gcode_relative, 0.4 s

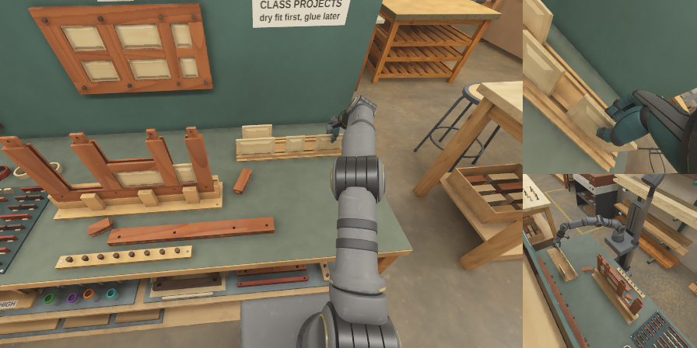R 683 -166 925, 0 0 -100, 100 0 0, 10, tips 13 27 104, 20 50 106, 5 49 106. Base. Head -5 48. Camera 19 152 1493, 67 -6 -74, -9 -100 0

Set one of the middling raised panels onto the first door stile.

G91 G1 X-1.5 Y2.5 Z26.9 A0.0 B0.0 C0.0 S0.0
